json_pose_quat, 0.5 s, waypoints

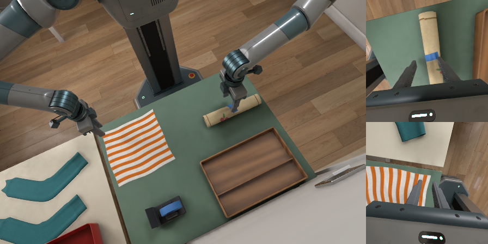R 347 -395 838, 0 0 -100, -100 -1 0, 32. L 483 161 838, 0 0 -100, 100 -5 0, 66. Base. Camera 841 -117 1702, -39 6 -92, 41 91 -11
{"right": {"position": [0.347, -0.395, 0.838], "rotation": [0.002, -0.710, 0.704, 0.001], "gripper": 0.032}, "left": {"position": [0.483, 0.161, 0.838], "rotation": [0.002, 0.724, 0.690, 0.001], "gripper": 0.066}, "base": [0.000, 0.000, 0.000]}

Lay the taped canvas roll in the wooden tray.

{"left": {"position": [0.499, 0.160, 0.849]}}
